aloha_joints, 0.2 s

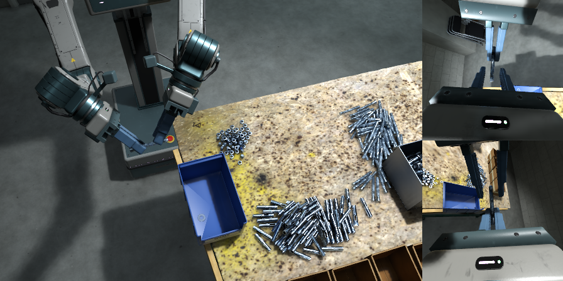R joints 62 -6 81 33 -98 101, 787 -62 1278, 52 62 -59, 77 -4 64, 8. L joints 65 -15 78 24 -100 98, 778 -14 1290, 50 -60 -63, -76 4 -64, 32. Torso joints 800. Camera 1210 -16 1999, -48 14 -87, 27 96 0
[1.131, -0.255, 1.358, 0.419, -1.737, 1.714, 0.29, 1.087, -0.105, 1.411, 0.570, -1.715, 1.759, 0.07, 0.800]

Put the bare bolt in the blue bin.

[1.127, -0.270, 1.327, 0.402, -1.702, 1.701, 0.29, 1.087, -0.106, 1.412, 0.570, -1.716, 1.759, 0.00, 0.800]
